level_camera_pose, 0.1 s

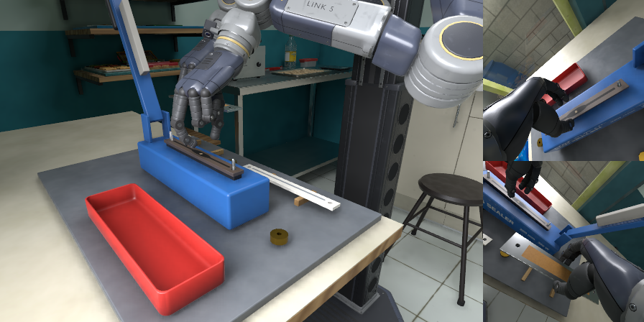R -96 141 741, -2 100 1, -74 0 -67, 37, tips 14 21 124, 23 72 125, 6 73 125, -10 43 56, -22 42 51. L -69 157 507, 1 100 0, 77 0 64, 35, tips 15 -22 125, 24 -72 126, 6 -71 126, -10 -40 66, -21 -39 59. Base. Camera 286, -1 38 93, 100 1 0
R476535435498600501426500433037t500500500i500500500m500500500r500500500l500500500 L483539377501600500577500564035t500500500i500500500m500500500r500500500l500500500 B500500500

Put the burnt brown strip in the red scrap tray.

R475535436499600501426500433022t502517496i499491498m500492497l501499501 L480544380500600500577500564035i500501500l500500499
